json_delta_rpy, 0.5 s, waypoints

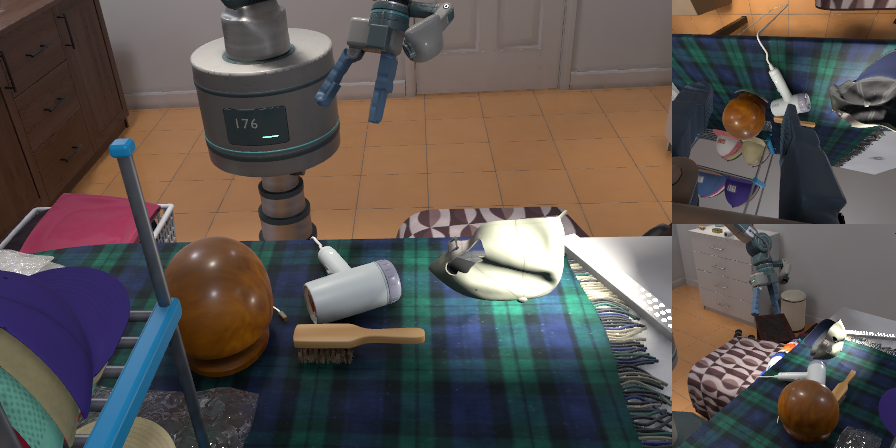R 548 297 1017, 45 -21 -87, 30 95 -8, 79. Camera 1572 374 1446, -84 -13 -52, -10 99 -8

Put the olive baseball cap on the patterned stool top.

{"arm": {"position": {"x": 18.3, "y": 122.4, "z": -40.0}, "rotation": {"roll": 16.0, "pitch": -12.0, "yaw": -6.7}, "grip": 0.81}}
